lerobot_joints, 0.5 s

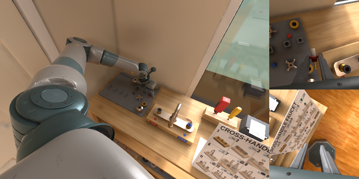R joints 103 58 -95 130 -81 90 -54, 463 -276 407, 0 0 -100, -82 -58 0, 40. L joints 64 64 -94 100 -113 47 -129, 584 401 108, 27 -15 -95, 11 -98 18, 28. Torso joints 871. Base. Head 47 48. Camera 109 58 815, 45 49 -75, 73 -68 0
{"right_j1.pos": 102.9, "right_j2.pos": 58.0, "right_j3.pos": -95.0, "right_j4.pos": 129.6, "right_j5.pos": -81.4, "right_j6.pos": 90.0, "right_j7.pos": -53.8, "right_grip.pos": 31, "left_j1.pos": 63.5, "left_j2.pos": 64.2, "left_j3.pos": -94.4, "left_j4.pos": 100.4, "left_j5.pos": -113.0, "left_j6.pos": 47.1, "left_j7.pos": -128.7, "left_grip.pos": 22, "t1.pos": 871.4, "forward.pos": 0.0, "left.pos": 0.0, "turn_left.pos": 0.0, "pan.pos": 47.3, "tilt.pos": 48.1}

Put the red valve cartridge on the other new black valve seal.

{"right_j1.pos": 102.9, "right_j2.pos": 58.0, "right_j3.pos": -95.0, "right_j4.pos": 129.7, "right_j5.pos": -81.4, "right_j6.pos": 90.0, "right_j7.pos": -53.7, "right_grip.pos": 31, "left_j1.pos": 62.4, "left_j2.pos": 63.7, "left_j3.pos": -90.1, "left_j4.pos": 92.0, "left_j5.pos": -84.1, "left_j6.pos": 49.9, "left_j7.pos": -134.7, "left_grip.pos": 14, "t1.pos": 871.4, "forward.pos": 0.0, "left.pos": 0.1, "turn_left.pos": 0.0, "pan.pos": 47.3, "tilt.pos": 48.1}
